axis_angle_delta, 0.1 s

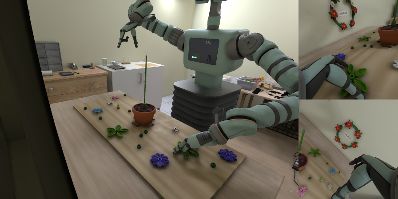R 484 -151 1151, 0 0 -100, 100 0 0, 61, tips 13 -11 103, 13 89 104, 5 37 63. L 504 283 840, -12 -48 -87, -97 25 0, 58, tips 13 11 103, 13 -83 106, 5 -37 59. Camera 901 557 1207, -58 -72 -37, -79 61 5

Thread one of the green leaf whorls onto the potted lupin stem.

right position: 0.0 0.0 0.0; gripper: 6.1; thumb: 0.0 0.0 0.0; index: 0.0 0.0 0.0; middle: 0.0 0.0 0.0
left position: 0.0 0.0 -0.1; gripper: 4.2; thumb: -0.1 -1.2 0.3; index: 0.0 1.1 0.2; middle: 0.0 0.0 -0.3
